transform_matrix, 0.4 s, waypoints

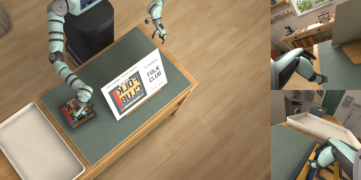R 673 -513 56, 42 0 -91, -10 -99 -4, 17, tips 13 19 105, 13 59 106, 5 38 54. L 576 171 151, 14 -40 -91, -94 -34 0, 41, tips 12 -3 104, 12 -77 105, 5 -36 62. Base. Camera 1149 -613 1814, -23 25 -94, 64 77 6
right matrix: 0.904 -0.097 0.417 0.673 -0.107 -0.994 0.000 -0.513 0.414 -0.045 -0.909 0.056; gripper: 0.017; thumb: 0.013 0.019 0.105; index: 0.013 0.059 0.106; middle: 0.005 0.038 0.054
left matrix: 0.307 -0.941 0.145 0.576 -0.853 -0.339 -0.397 0.171 0.423 -0.002 -0.906 0.151; gripper: 0.041; thumb: 0.012 -0.003 0.104; index: 0.012 -0.077 0.105; middle: 0.005 -0.036 0.062
base: 0.000 0.000 0.000

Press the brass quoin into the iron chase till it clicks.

right matrix: 0.904 -0.097 0.416 0.673 -0.090 -0.995 -0.038 -0.516 0.418 -0.003 -0.909 0.051; gripper: 0.002; thumb: 0.013 0.029 0.102; index: 0.013 0.051 0.103; middle: 0.005 0.037 0.058
left matrix: 0.316 -0.937 0.148 0.576 -0.852 -0.349 -0.391 0.172 0.418 -0.002 -0.909 0.152; thumb: 0.012 -0.002 0.104
base: 0.000 0.001 0.000
